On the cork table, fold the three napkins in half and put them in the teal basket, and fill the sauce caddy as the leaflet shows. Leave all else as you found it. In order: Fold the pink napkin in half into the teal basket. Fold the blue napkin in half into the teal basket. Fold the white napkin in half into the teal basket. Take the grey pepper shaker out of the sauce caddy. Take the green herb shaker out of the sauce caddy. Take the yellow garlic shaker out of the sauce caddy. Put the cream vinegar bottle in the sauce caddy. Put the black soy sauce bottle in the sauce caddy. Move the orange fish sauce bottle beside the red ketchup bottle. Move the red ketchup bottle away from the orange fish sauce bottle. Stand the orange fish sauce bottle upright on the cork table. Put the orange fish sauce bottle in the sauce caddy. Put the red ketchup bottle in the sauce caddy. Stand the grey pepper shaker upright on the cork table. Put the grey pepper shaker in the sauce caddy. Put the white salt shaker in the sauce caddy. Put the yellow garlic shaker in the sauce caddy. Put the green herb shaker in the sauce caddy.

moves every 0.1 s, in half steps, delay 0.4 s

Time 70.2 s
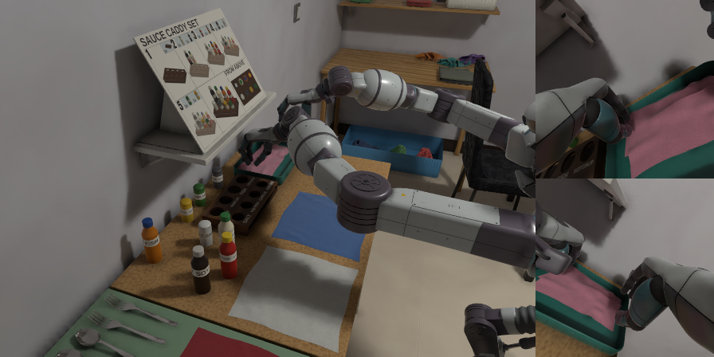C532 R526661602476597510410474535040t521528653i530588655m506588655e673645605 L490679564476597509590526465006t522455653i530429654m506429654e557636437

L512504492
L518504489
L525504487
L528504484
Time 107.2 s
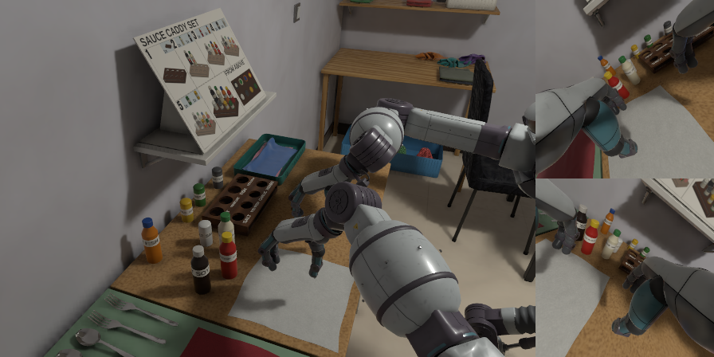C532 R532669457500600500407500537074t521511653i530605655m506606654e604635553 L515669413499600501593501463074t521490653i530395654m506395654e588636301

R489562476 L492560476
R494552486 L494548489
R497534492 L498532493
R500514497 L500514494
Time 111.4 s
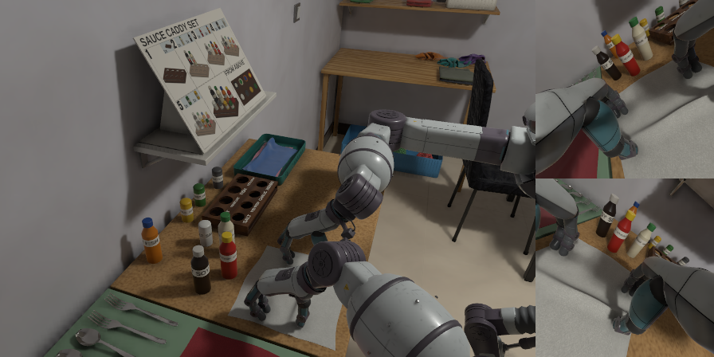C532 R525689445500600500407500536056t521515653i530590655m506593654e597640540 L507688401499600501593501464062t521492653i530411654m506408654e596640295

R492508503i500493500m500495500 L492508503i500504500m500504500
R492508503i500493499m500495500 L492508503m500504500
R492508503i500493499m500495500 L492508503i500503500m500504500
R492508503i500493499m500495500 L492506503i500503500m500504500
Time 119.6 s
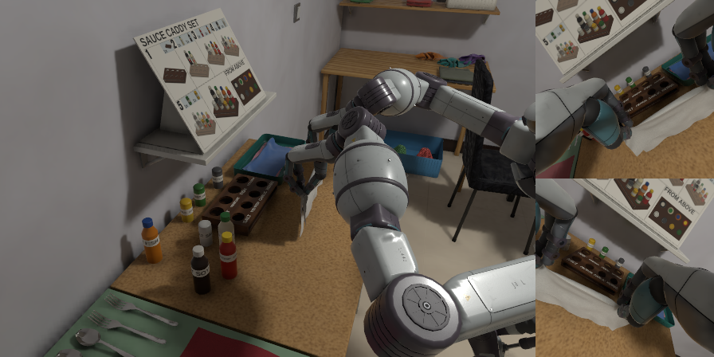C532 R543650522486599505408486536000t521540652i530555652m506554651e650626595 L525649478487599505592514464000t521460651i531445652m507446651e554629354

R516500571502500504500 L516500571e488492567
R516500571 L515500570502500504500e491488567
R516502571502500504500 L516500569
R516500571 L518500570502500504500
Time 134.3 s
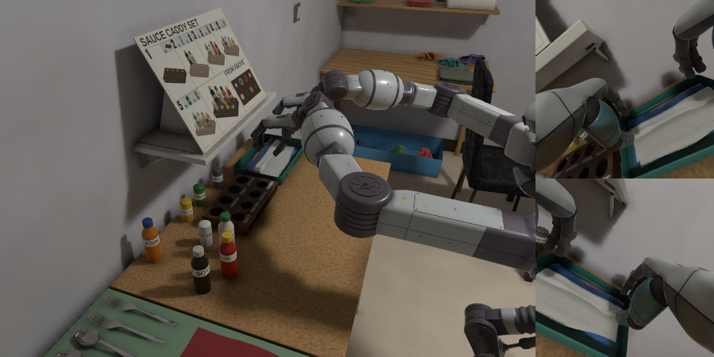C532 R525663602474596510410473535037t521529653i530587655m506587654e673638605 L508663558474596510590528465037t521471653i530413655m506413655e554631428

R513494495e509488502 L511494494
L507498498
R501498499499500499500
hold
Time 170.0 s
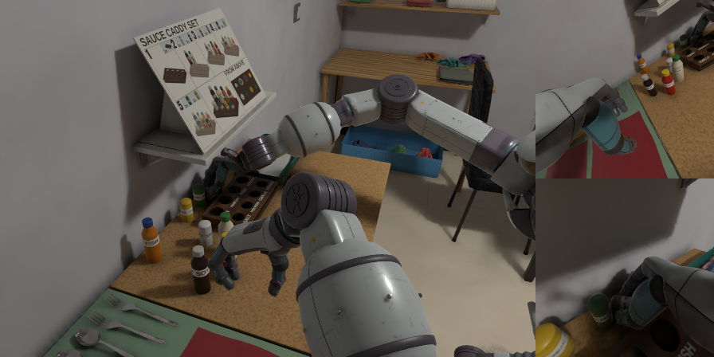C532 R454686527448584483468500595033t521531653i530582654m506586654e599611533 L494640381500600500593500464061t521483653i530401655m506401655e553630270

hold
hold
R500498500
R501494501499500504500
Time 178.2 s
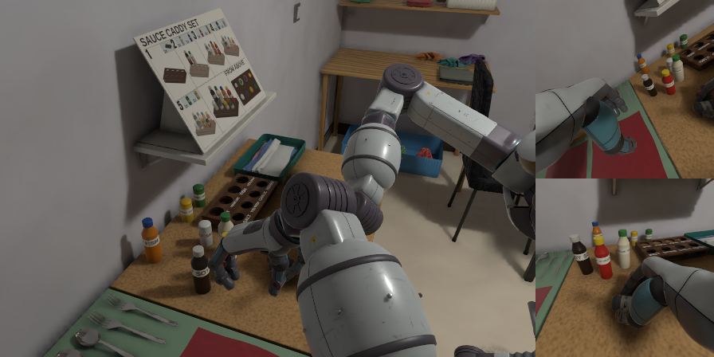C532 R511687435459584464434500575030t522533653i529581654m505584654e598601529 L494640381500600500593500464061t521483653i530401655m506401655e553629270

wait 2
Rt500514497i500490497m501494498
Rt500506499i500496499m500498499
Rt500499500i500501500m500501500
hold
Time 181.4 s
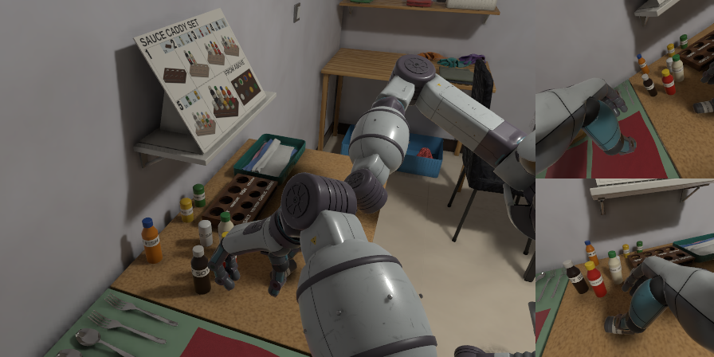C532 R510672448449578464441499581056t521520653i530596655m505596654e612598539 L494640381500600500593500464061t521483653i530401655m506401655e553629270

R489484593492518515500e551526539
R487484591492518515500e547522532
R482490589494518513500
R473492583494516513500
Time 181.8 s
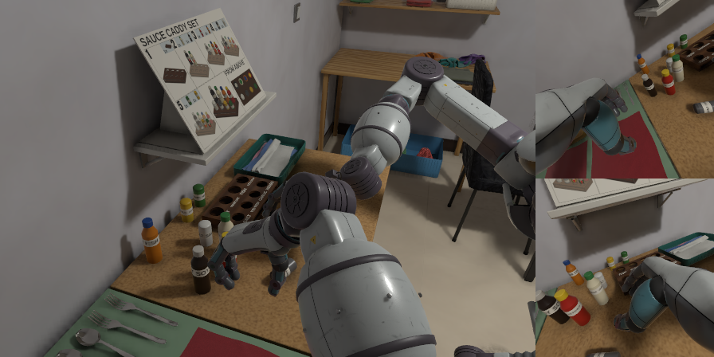C532 R508668469437570467453499588056t521520653i530596655m505596654e623602548 L494640381500600500593500464061t521483653i530401655m506401655e553630270

R464496581494516513500
R459502578496514513500e508522510
R450506576496514513500e494522503
R445506572496514513500e489522501
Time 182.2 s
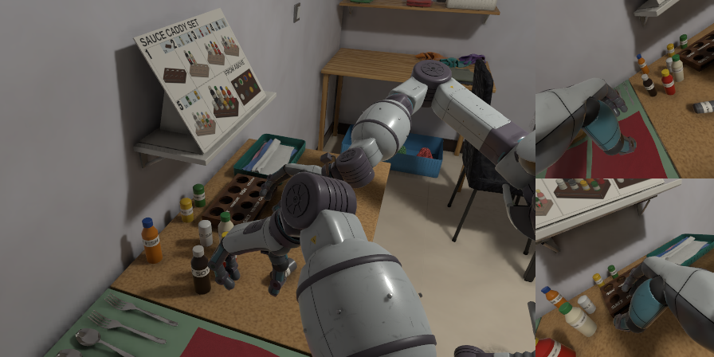C532 R504665486428563471463500593056t521520653i530596655m505596654e631607554 L494640381500600500593500464061t521483653i530401655m506401655e553630270

R443510572496514513500e484528499
R441512568496512513500e480524495
R436512558498512511500 Le500500500
R431514543499510510500
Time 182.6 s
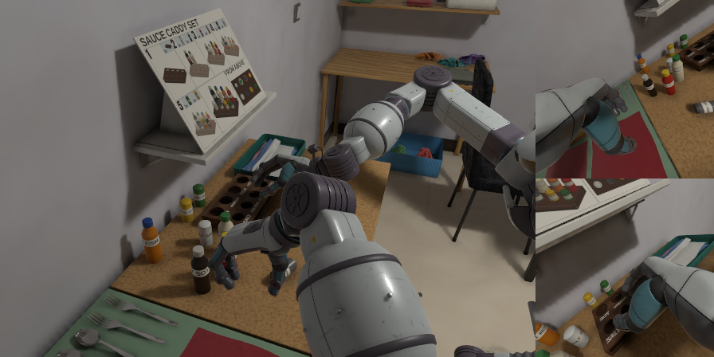C532 R493665504419555477473500596056t521520653i530596655m505596654e631612555 L494640381500600500593500464061t521483653i530401655m506401655e553629269

R422516524
R417530508
R418528498
R429524495
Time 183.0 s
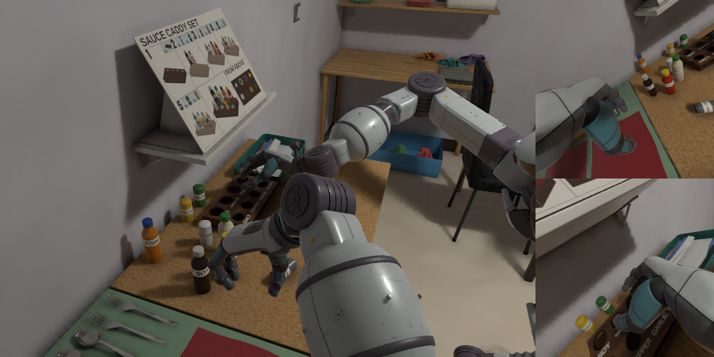C532 R480667517414548483481500598056t521520653i530596655m505596654e626615553 L494639381500600500593500464061t521483653i530401655m506401655e553629270

R450518495
R470508497
R487504496
R496500499
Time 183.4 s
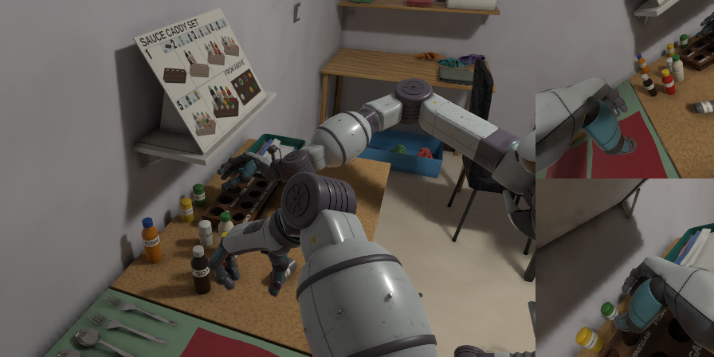C532 R464673518413547483481500598056t521520653i530596655m505596654e613620547 L494640381500600500593500464061t521483653i530401655m506401655e553629270

hold
hold
R497502497
R493504499
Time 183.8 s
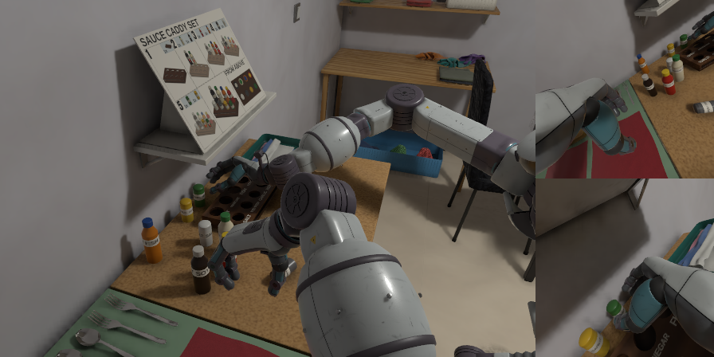C532 R460674518413547484482500598056t521520653i530596655m505596654e610622545 L494640381500600500593500464061t521483653i530401655m506401655e553629270

R487508499
R483510498
R477512495
R474514496e479502484
R474516496
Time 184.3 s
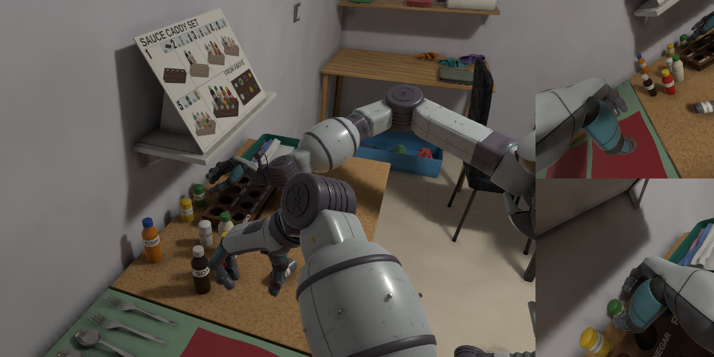C532 R459674517413547484481500598056t521520653i530596655m505596654e609622544 L494640381500600500593500464061t521483653i530401655m506401655e553629270

R474516496
R476516497
R480512498
R486508498499500501500
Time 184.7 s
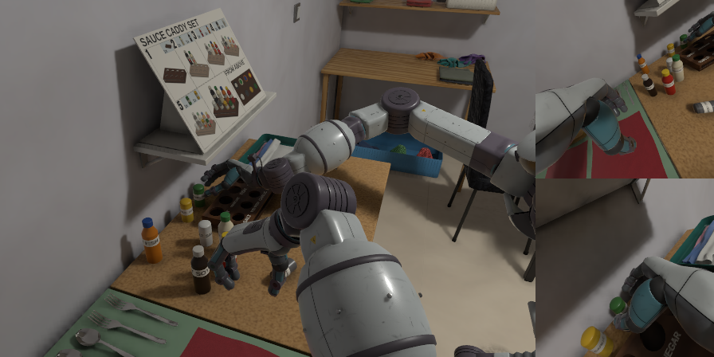C532 R453677516413547484481500598056t521520653i530596655m505596654e605624541 L494640381500600500593500464061t521483653i530401655m506401655e553630270

R491504498
hold
hold
hold
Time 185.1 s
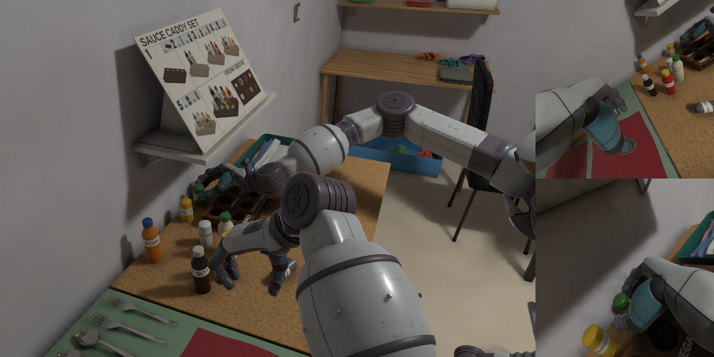C532 R449680516413547484481500598056t521520653i530596655m505596654e601626539 L494640381500600500593500464061t521483653i530401655m506401655e553630270

Rt500506500i500497500m500497500
Rt500507500i500495500m500495500
hold
Rt500504500i500495500m500495500
Rt500504500i500495500m500495500
Ri500495500m500495500
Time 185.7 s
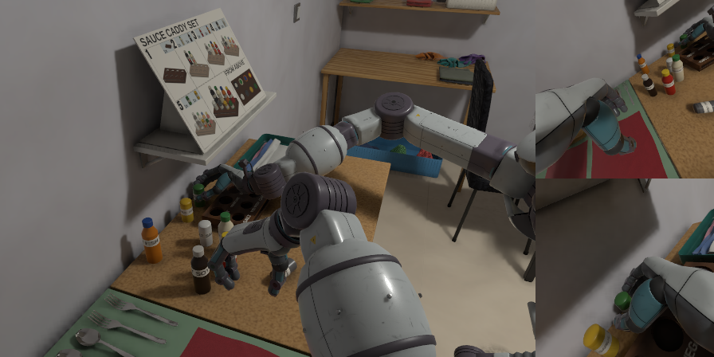C532 R449680516413546483481500598052t521522653i530595655m505595654e601626538 L494640381500600500593500464061t521483653i530401655m506401655e553630270

Rt500504500i500495500m500495500
Rt500504500i500495500m500495500
Rt500504500i500495500m500495500
Rt500499500i500495500m500499500
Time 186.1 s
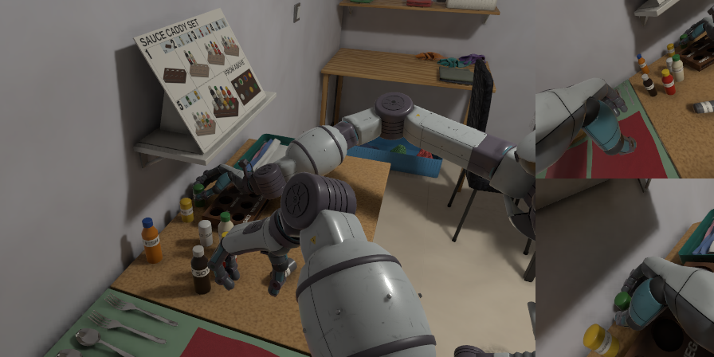C532 R449680516413546483481500598039t521529653i530588655m505588654e601626538 L494640381500600500593500464061t521483653i530401655m506401655e553630270

Rt500504499i500498499m500499499
Rt501512497i500495498m501497498
Rt502519495i500491497m501495498
Rt502519495i500490497m501494498
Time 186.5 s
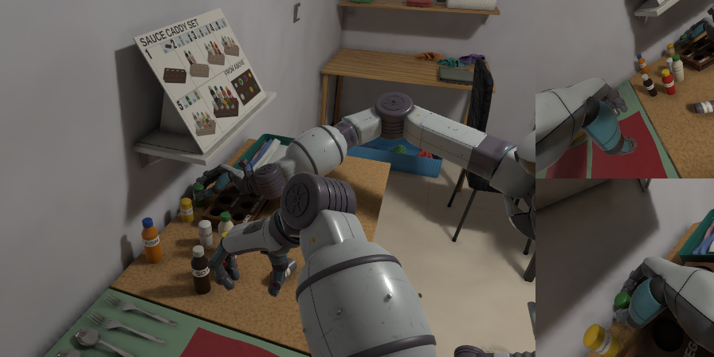C532 R449680516413546483481500598033t521530654i530583655m505584655e601626538 L494640381500600500593500464061t521483653i530401655m506401655e553630270

R500500500i500489498
Rt501517496i500489497
hold
hold
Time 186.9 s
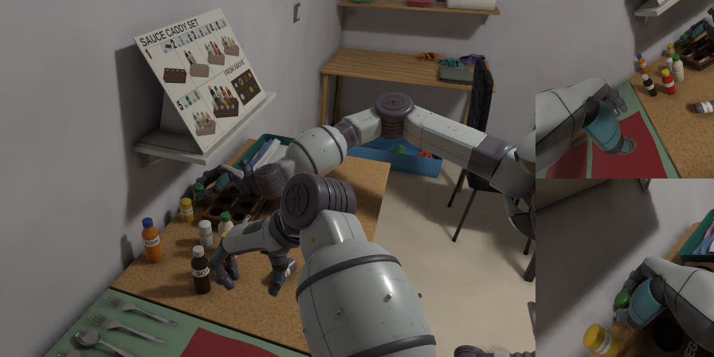C532 R449680516413546483481500598030t522533653i530583654m506584654e601626538 L494640381500600500593500464061t521483653i530401655m506401655e553630270

hold
hold
R500496500
R501492501
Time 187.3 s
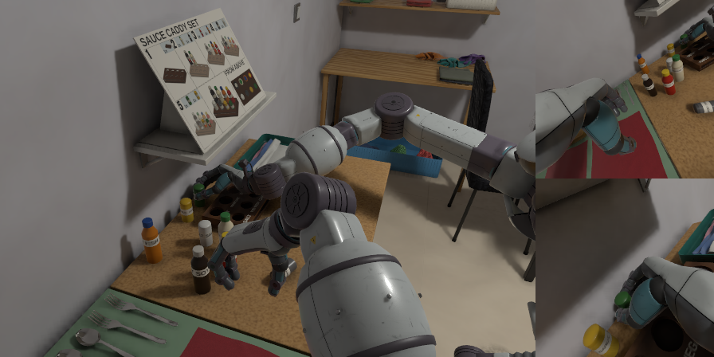C532 R449680516413546483481500598030t522533653i530582654m506584654e601626538 L494640381500600500593500464061t521483653i530401655m506401655e553630270

R501482501499500501500
R503472500500498503500
R503464500499498504500
R504462501499496504500
R506460503499494507500e515484511
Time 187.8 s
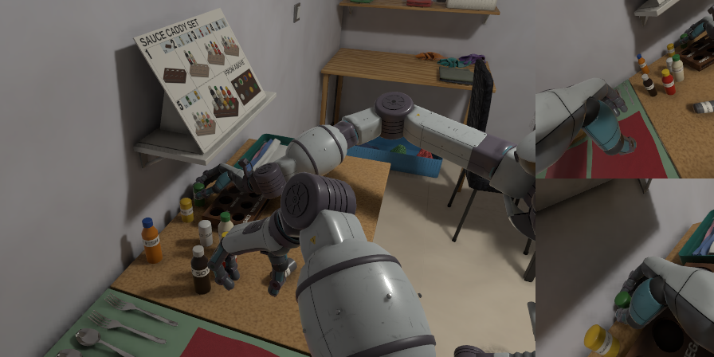C532 R449678516413546483481501598030t521533653i530582654m506584654e601626539 L494640381500600500593500464061t521483653i530401655m506401655e553630270

R509462502498494509500
R509466502498494509500
R506470503499494507500
R504478501
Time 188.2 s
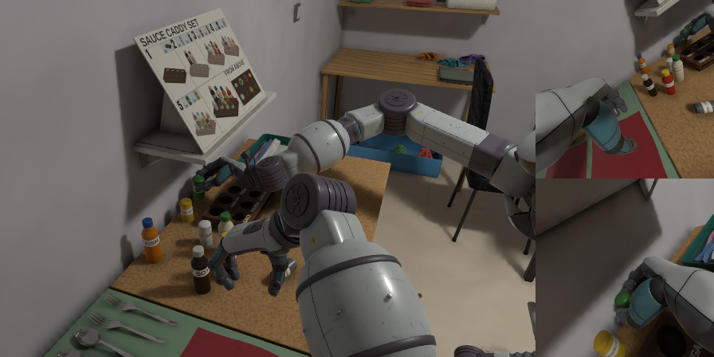C532 R450670516411542480478500598030t521533653i530582654m506584654e604623540 L494640381500600500593500464061t521483653i530401655m506401655e553630270

R503486500500498503500
hold
hold
Rt503517496
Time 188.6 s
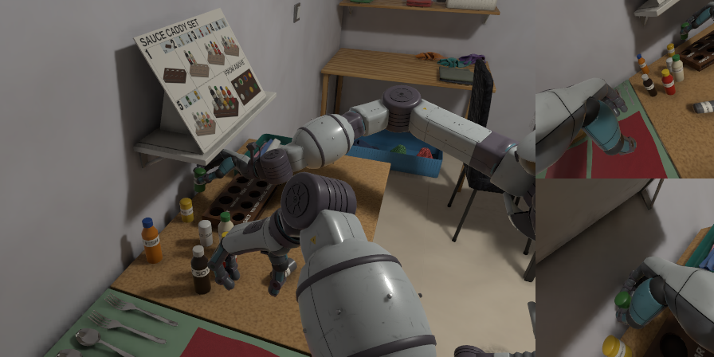C532 R451665516411539477475500597030t521533653i530582654m506584654e607622543 L494640381500600500593500464061t521483653i530401655m506401655e553630270

hold
hold
R507498498
R517498494
R536496487500502497500
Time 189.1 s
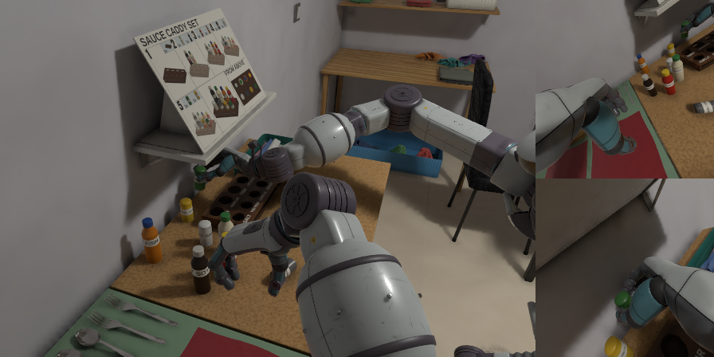C532 R451664516410538477475500597030t522533653i530582654m506584654e608622543 L494640381500600500593500464061t521483653i530401655m506401655e553630270

R551496479500504497500e525482514
R564496474501506496500
R572498471501506496500
R576500469501504493500
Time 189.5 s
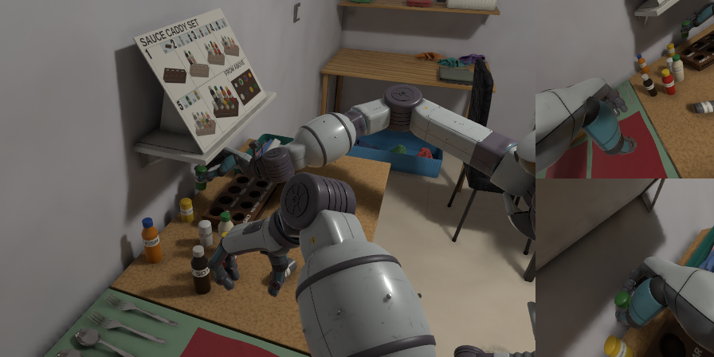C532 R455664515411539477476500597030t522533653i530582654m506583654e610621545 L494640381500600500593500464061t521483653i530401655m506401655e553630270

R576496469501504493500e531480517
R575496468500506494500e529476513
R573500464501506496500
R572500460501506496500
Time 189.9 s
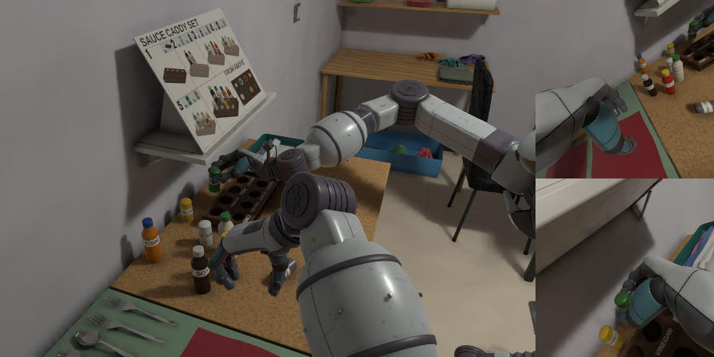C532 R469663510411541481480500598030t522533653i530582654m506583654e616618549 L494640381500600500593500464061t521483653i530401655m506401655e553629269

R570504456501506496500
R567504453500506497500e506492503
R566504451500506497500e500490497 Le500500500
R565504449499506499500e494492495
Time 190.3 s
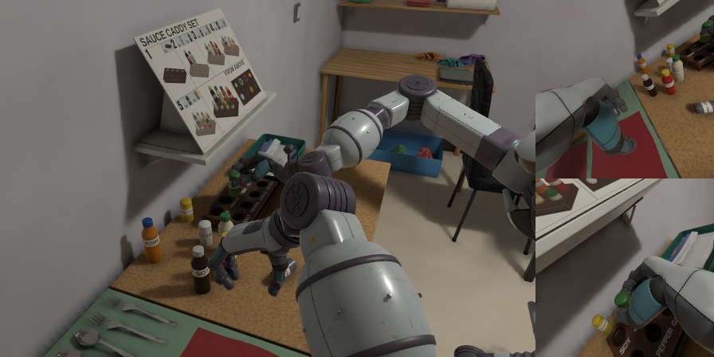C532 R484663503412544485484500599030t522533653i530582654m506583654e621615551 L494640381500600500593500464061t521483653i530401655m506401655e553629270

R564510447500506497500e488496492
R561502447500506500500e484490488
R564506447501506499500
R565504446500506497500
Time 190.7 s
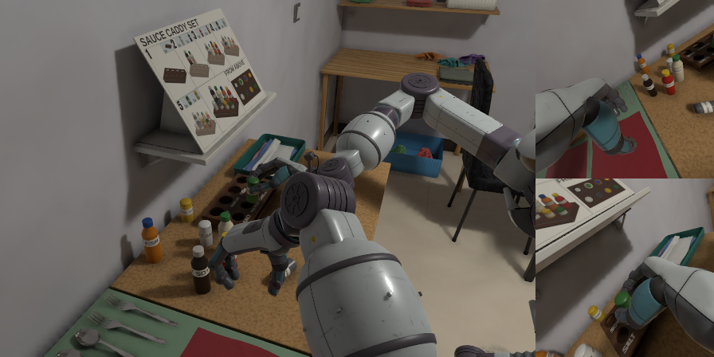C532 R496663494412545489487500599030t523533653i530582654m506583654e622614551 L494640381500600500593500464061t521483653i530401655m506401655e553629270

R564510447500506497500
R553524456499506499500
R539540466e468514482
R524554476500502500500e468510479
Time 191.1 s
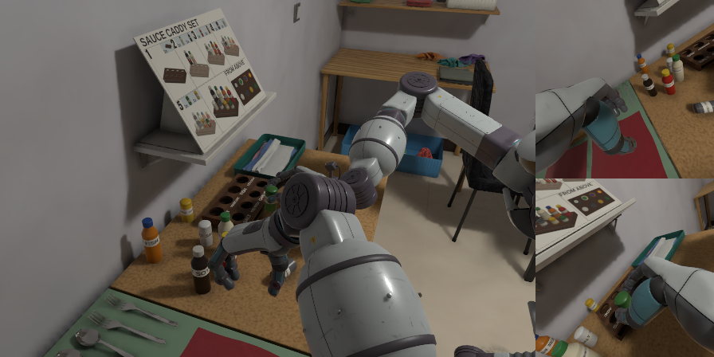C532 R510664484411546493492500600030t523533653i530582654m506583654e619613549 L494640381500600500593500464061t521483653i530401655m506401655e553629270

R515556487e469496480
R510546492e478492483
R507528495
R503512497
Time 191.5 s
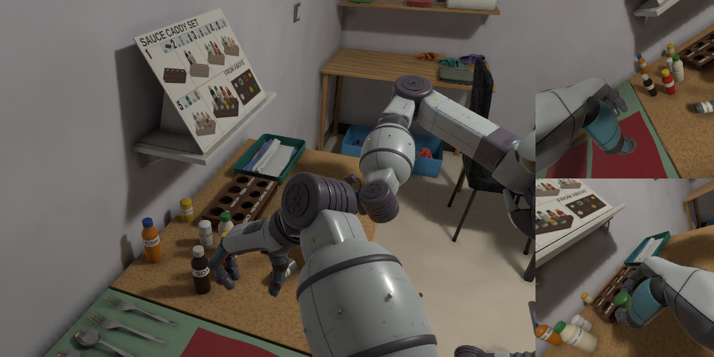C532 R520670476411546495495500600030t523533653i530582654m506583654e613615546 L494640381500600500593500464061t521483653i530401655m506401655e553629270

hold
hold
R500500500
hold
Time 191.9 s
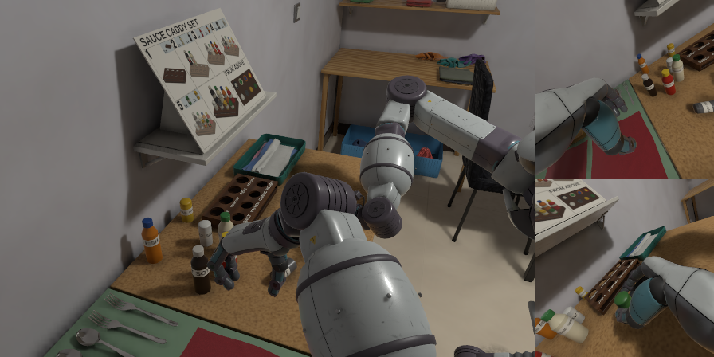C532 R521678475411546496495500600030t523533653i530582654m506583654e610615543 L494640381500600500593500464061t521483653i530401655m506401655e553629270

R500502500
R500506500
R500508500
R500508500
R500506500
R500506500
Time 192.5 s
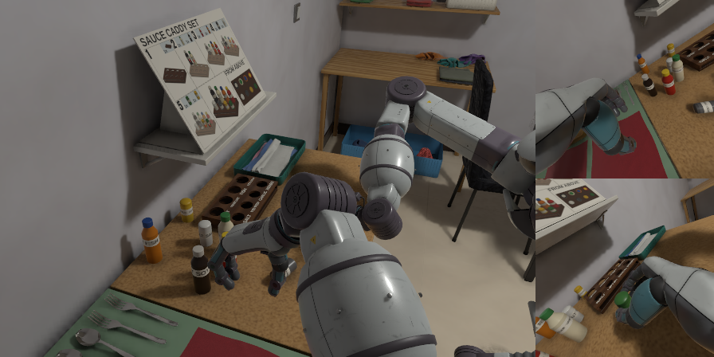C532 R521678475411546496495500600030t523533653i530582654m506583654e610615543 L494640381500600500593500464061t521483653i530401655m506401655e553629269

R500506500
R500508500
R500508500
R500500500
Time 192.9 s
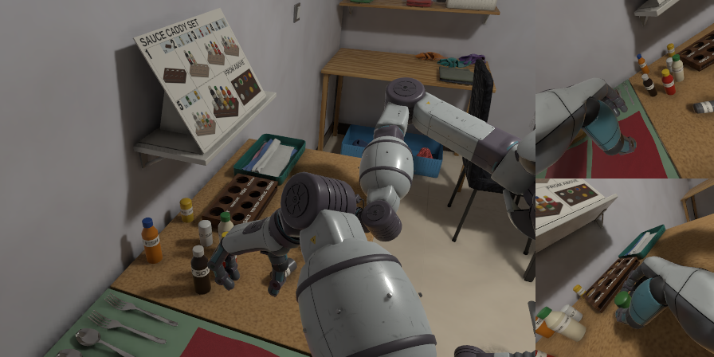C532 R521680475411546496495500600030t523533653i530582654m506583654e609616543 L494640381500600500593500464061t521483653i530401655m506401655e553629269

hold
hold
hold
Rt500517496m499494499
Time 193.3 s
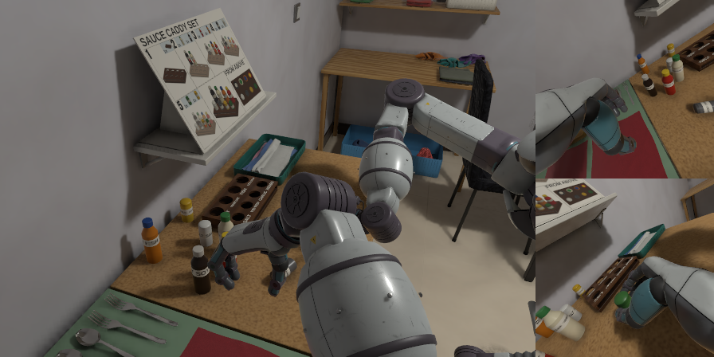C532 R521681475411546496495500600030t523533653i530582654m506583654e609617543 L494640381500600500593500464061t521483653i530401655m506401655e553629269

hold
Rt500515497i499490498m500495499
Rt500507499i500496499m501498499
Rt501500500i501500500m501500500
Rt501500500i500501500m500501500
Rt500500499i500501500
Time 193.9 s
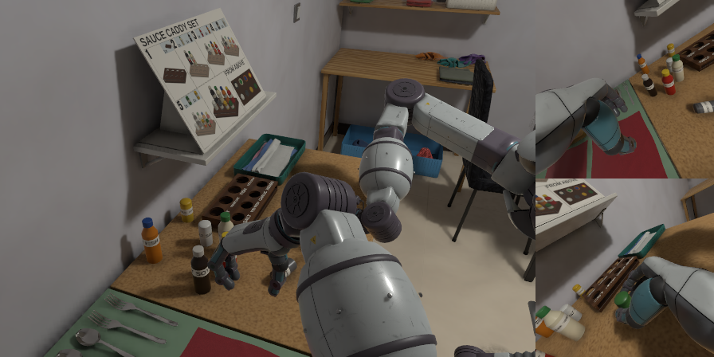C532 R521680475411546496495500600029t522533653i530582654m505583654e609617543 L494640381500600500593500464061t521483653i530401655m506401655e553629269

Rt500500499m500501500
Rt500498500i500502500m500502500
Rt500494500i500506500m500507500
Rt499489500i500510500m500510500
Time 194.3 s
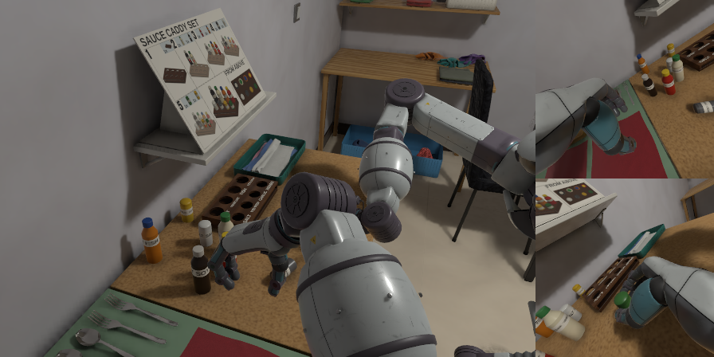C532 R521681475411546496495500600033t523531653i530584654m506584654e609617543 L494640381500600500593500464061t521483653i530401655m506401655e553629270

Rt499490500i500511500m500510500
hold
hold
hold
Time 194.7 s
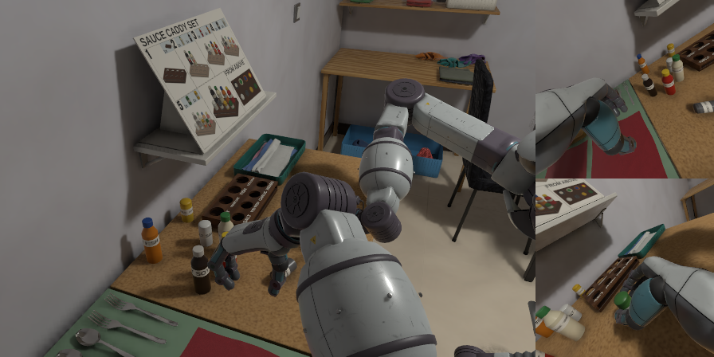C532 R521681475411546496495500600044t523525653i530590654m506591654e609617543 L494640381500600500593500464061t521483653i530401655m506401655e553629269

hold
Rt499500500
hold
hold
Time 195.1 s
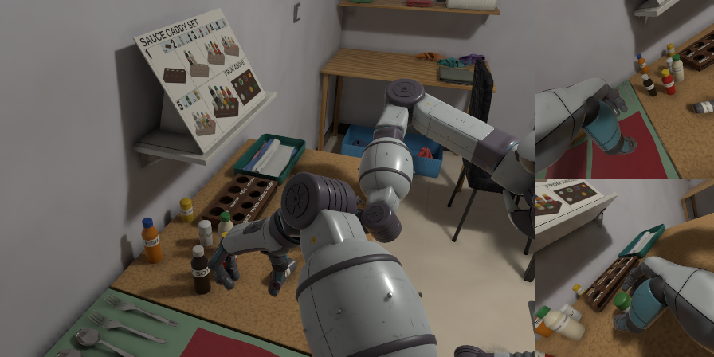C532 R521681475411546496495500600058t521519653i530597654m506597654e609617543 L494640381500600500593500464061t521483653i530401655m506401655e553629269

R503492500
R503482500
R503464500500498497500
R501450501500496497500
R500436503500496497500
R496436507501496496500e532456510
R480448519501494496500e536466514
